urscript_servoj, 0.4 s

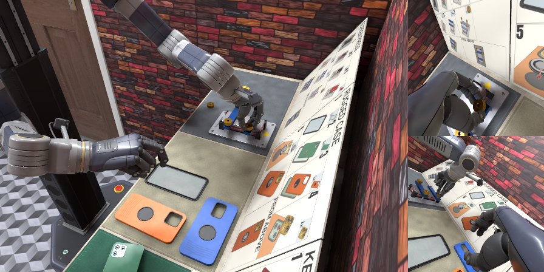R joints 55 -6 -33 116 57 -77 -61, 437 -140 142, 39 35 -85, 63 56 53, 37, tips 15 20 125, 24 73 125, 6 73 125, -10 40 66, -21 39 59. L joints 12 46 -55 71 -1 -106 96, 560 170 69, 0 0 -100, -42 -91 0, 17, tips 15 -30 124, 24 -62 125, 6 -62 124, -10 -40 61, -21 -40 55. Torso joints 609. Base. Camera 755 -508 635, -34 67 -66, 91 42 -3
servoj([0.9663, -0.1117, -0.5699, 2.0327, 1.0010, -1.3425, -1.0655]) # right
rq_move(156) # right
set_thumb([0.015, 0.020, 0.125]) # right
set_index([0.024, 0.073, 0.125]) # right
set_middle([0.006, 0.073, 0.125]) # right
set_ring([-0.010, 0.040, 0.066]) # right
set_little([-0.021, 0.039, 0.059]) # right
servoj([0.2119, 0.7951, -0.9530, 1.2448, -0.0184, -1.8583, 1.6776]) # left
rq_move(210) # left
set_thumb([0.015, -0.030, 0.124]) # left
set_index([0.024, -0.062, 0.125]) # left
set_middle([0.006, -0.062, 0.124]) # left
set_ring([-0.010, -0.040, 0.061]) # left
set_little([-0.021, -0.040, 0.055]) # left
set_torso([0.609])
set_base([0.000, 0.000, 0.0000])

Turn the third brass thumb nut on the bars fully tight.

servoj([0.9651, -0.1088, -0.5718, 2.0310, 0.9995, -1.3400, -1.0626]) # right
set_ring([-0.010, 0.041, 0.066]) # right
servoj([0.6355, 0.6962, -1.1912, 1.5532, 0.1650, -1.3791, 0.8776]) # left
rq_move(247) # left
set_thumb([0.017, -0.049, 0.118]) # left
set_index([0.022, -0.054, 0.122]) # left
set_middle([0.006, -0.056, 0.122]) # left
set_ring([-0.010, -0.041, 0.057]) # left
set_little([-0.021, -0.040, 0.052]) # left
set_base([0.000, 0.000, -0.0003])
